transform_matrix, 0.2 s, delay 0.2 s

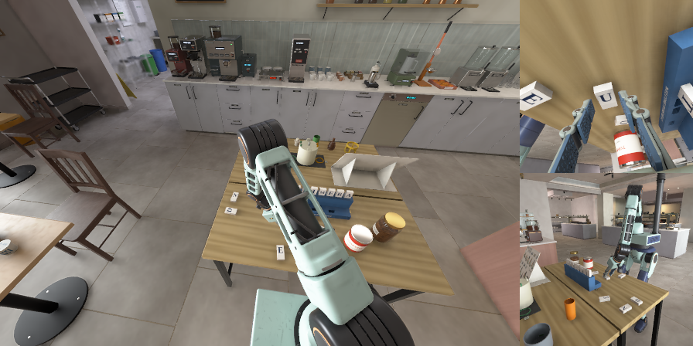R 419 52 44, -7 -58 -81, 99 -12 0, 45. Base. Camera 0 146 821, 70 9 -71, 13 -99 0
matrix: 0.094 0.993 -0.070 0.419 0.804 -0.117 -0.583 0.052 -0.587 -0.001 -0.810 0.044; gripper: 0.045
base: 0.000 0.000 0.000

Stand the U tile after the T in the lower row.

matrix: 0.094 0.993 -0.070 0.420 0.804 -0.117 -0.583 0.053 -0.587 -0.001 -0.810 0.025; gripper: 0.039
